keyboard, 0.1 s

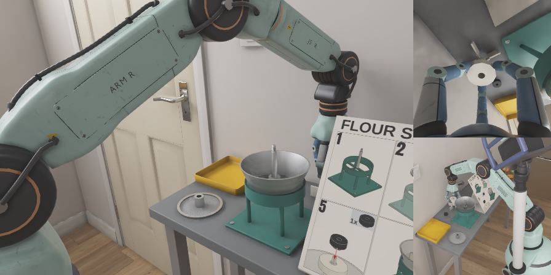R 269 370 703, 0 100 0, -98 0 21, 46, tips 0 -31 146, 26 15 146, -27 15 146. Base. Camera 457, -3 34 94, 100 9 0

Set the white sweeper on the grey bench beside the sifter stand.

> x15
